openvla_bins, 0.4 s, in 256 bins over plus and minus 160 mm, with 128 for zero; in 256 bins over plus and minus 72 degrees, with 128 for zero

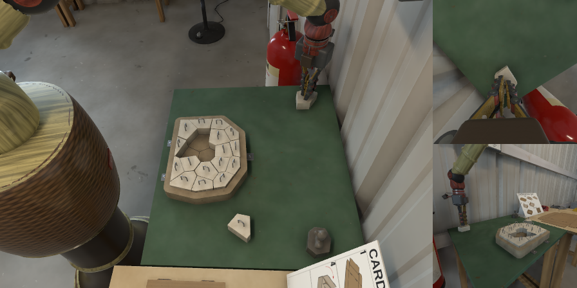R 282 -165 1006, 9 60 80, -80 -43 41, 3. Base. Camera 780, -9 -60 -80

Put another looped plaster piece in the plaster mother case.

90 122 93 124 105 97 0 128 128 128
